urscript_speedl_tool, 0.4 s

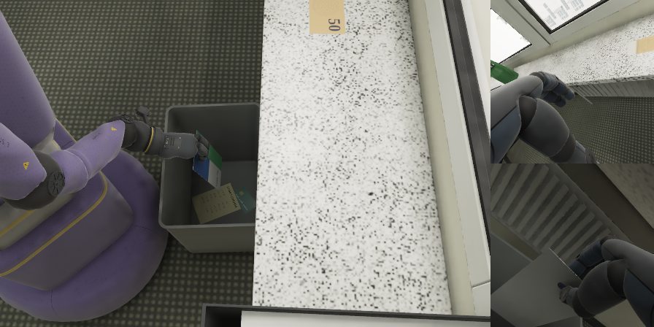R -153 932 448, 32 95 -2, 95 -32 -6, 0, tips 17 32 104, 26 42 106, 7 42 106. L -201 471 725, 0 100 0, -74 0 -67, 83, tips 17 11 104, 26 -92 107, 7 -92 107. Camera 1417, -4 91 41, 100 4 0

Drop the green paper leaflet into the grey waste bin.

speedl(in_tool([-0.008, 0.012, -0.064, 0.00, 0.00, 0.00]), a=5) # right
rq_move(255) # right
set_thumb([-0.006, -0.056, 0.021]) # right
set_index([0.000, 0.055, 0.033]) # right
set_middle([0.000, 0.037, 0.018]) # right
speedl(in_tool([0.000, 0.000, 0.000, 0.00, 0.00, 0.00]), a=5) # left
rq_move(0) # left
set_thumb([0.000, 0.000, 0.000]) # left
set_index([0.000, 0.000, 0.000]) # left
set_middle([0.000, 0.000, 0.000]) # left
